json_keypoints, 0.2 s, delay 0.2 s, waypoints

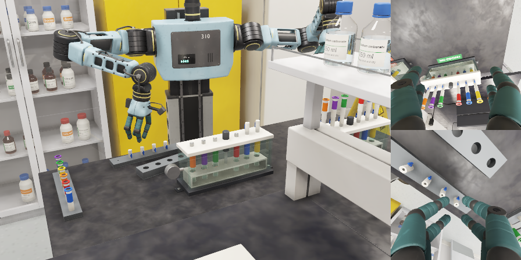R 363 -260 104, -4 -18 -98, 87 -49 5, 20, tips 18 -18 131, 19 18 131, -19 17 131, -19 -17 131. L 340 461 293, 26 0 -97, 0 100 0, 112, tips 19 66 131, 19 -66 131, -19 -66 131, -19 66 131. Base. Camera 1608 -273 615, -91 16 -38, 18 98 -3
{"right": {"points": [368.4, -239.0, 221.7, 345.8, -250.4, 102.7, 380.6, -270.2, 104.8], "thumb": [18.2, -18.1, 131.3], "index": [18.6, 18.2, 131.2], "middle": [-18.6, 17.4, 130.6], "ring": [-18.6, -17.5, 130.7]}, "left": {"points": [309.0, 461.6, 408.4, 340.2, 527.3, 292.4, 340.2, 395.6, 292.6], "thumb": [18.6, 66.1, 131.0], "index": [18.6, -66.1, 131.0], "middle": [-18.6, -66.1, 131.0], "ring": [-18.6, 66.1, 131.0]}, "base": [0.0, 0.0, 0.000]}

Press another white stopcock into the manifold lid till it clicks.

{"right": {"points": [347.3, -283.7, 195.4, 322.8, -286.5, 76.3, 349.3, -316.3, 78.2], "index": [18.6, 18.1, 131.3], "middle": [-18.6, 17.3, 130.4], "ring": [-18.6, -15.9, 130.4]}, "left": {"points": [309.2, 461.2, 408.8, 339.9, 526.8, 292.6, 340.4, 395.1, 293.0]}, "base": [0.1, 0.0, 0.000]}
